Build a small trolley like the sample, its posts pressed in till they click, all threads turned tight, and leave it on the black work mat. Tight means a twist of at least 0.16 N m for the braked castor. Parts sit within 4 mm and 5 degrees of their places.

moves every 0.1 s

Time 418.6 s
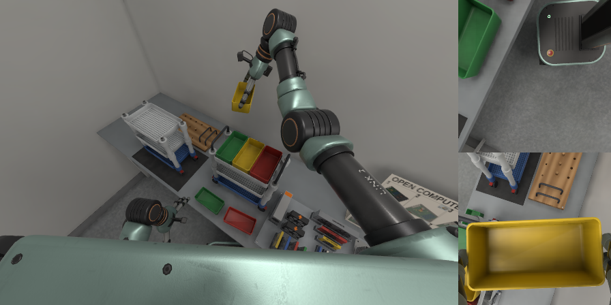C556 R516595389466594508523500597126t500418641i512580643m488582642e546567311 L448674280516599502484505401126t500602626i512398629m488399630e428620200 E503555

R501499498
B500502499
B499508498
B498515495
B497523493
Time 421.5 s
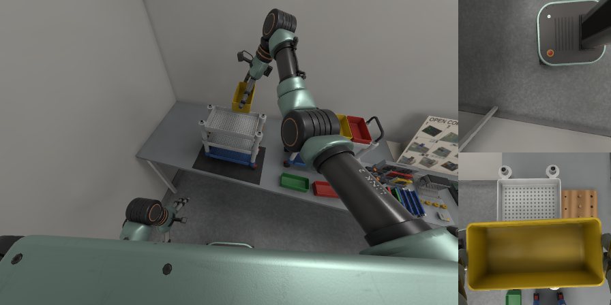C556 R516595390467594508523500597126t500418641i512580643m488582642e546567311 L449674280517599502484505401126t500602626i512398629m488399630e428620200 E503555

B495537488
B496531490
B497524492
B497517495
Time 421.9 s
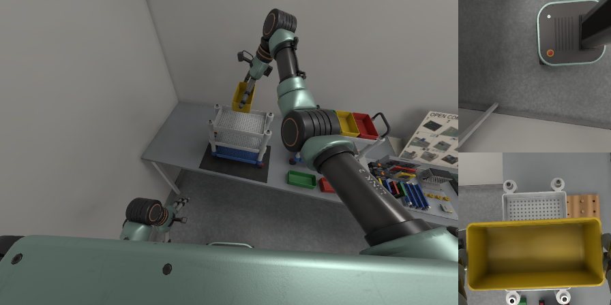C556 R517595389467594508523500597126t500418641i512580643m488582642e547567311 L449674280517599502484505401126t500602626i512398629m488399630e429620200 E503555

B498510497
hold
hold
hold
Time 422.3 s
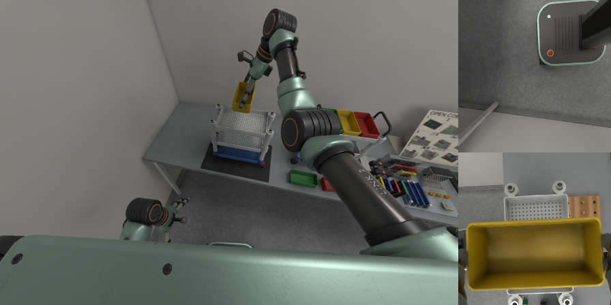C556 R516595389467594508523500597126t500418641i512580643m488582642e546567311 L449674280517599502484505401126t500602626i512398629m488399630e429620200 E503555

hold
hold
hold
hold
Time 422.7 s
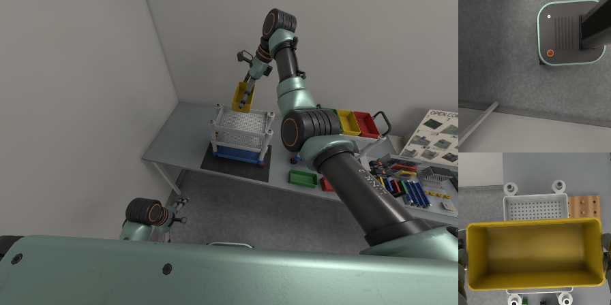C556 R516595389467594508523500597126t500418641i512580643m488582642e546567311 L448674280516599502484505401126t500602626i512398629m488399630e428620199 E503555

hold
hold
R502509500
R502519501
